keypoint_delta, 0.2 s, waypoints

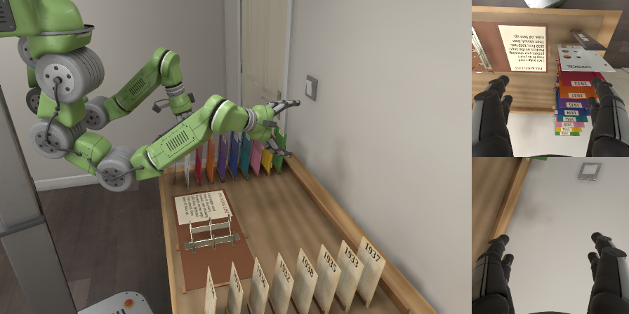R 141 378 897, 74 38 56, 16 -90 41, 126, tips 18 -74 147, 18 74 147, -18 74 147, -18 -74 147. L -162 468 1081, 23 97 6, -25 0 97, 126, tips 18 74 147, 18 -74 147, -18 -74 147, -18 74 147. Base. Camera 719, -1 46 89, 100 1 0

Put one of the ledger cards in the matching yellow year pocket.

R493499459496511464482543521t500500500i500500500m500500500r500500500 L500500500 B500500500
